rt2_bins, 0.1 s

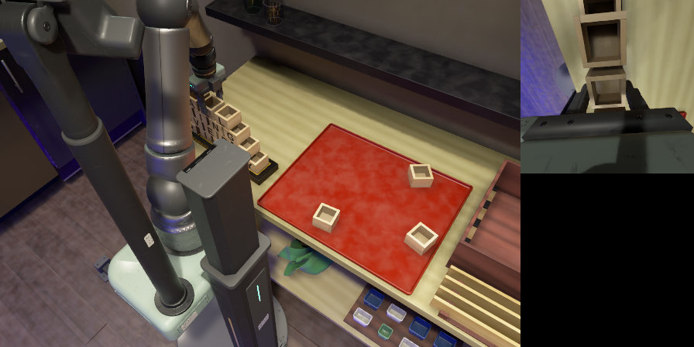R 270 -352 961, 0 0 -100, -8 -100 0, 56. Base. Camera -509 296 1795, 44 -47 -76, -78 -62 -7

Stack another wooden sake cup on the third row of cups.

0 128 128 128 128 128 128 83 128 128 128
